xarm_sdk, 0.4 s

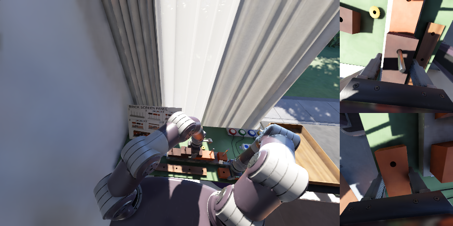R 292 -358 30, 0 0 -100, 100 4 0, 55. L 387 -113 98, 0 -1 -100, -100 -3 0, 68. Base. Camera 21 6 888, 66 8 -74, 12 -99 0
right.set_servo_cartesian([291.8, -357.9, 30.4, 180.0, 0.1, 92.6])
right.set_gripper_position(495)
left.set_servo_cartesian([386.8, -113.1, 98.3, 179.8, -0.4, -88.5])
left.set_gripper_position(612)
base.move(0.0, 0.0, 0.0)

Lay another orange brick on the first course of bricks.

right.set_servo_cartesian([297.6, -353.1, 83.8, 180.0, 0.0, 92.6])
right.set_gripper_position(403)
left.set_servo_cartesian([385.3, -107.1, 152.0, 179.8, -0.8, -90.0])
base.move(0.1, -0.1, 0.0)
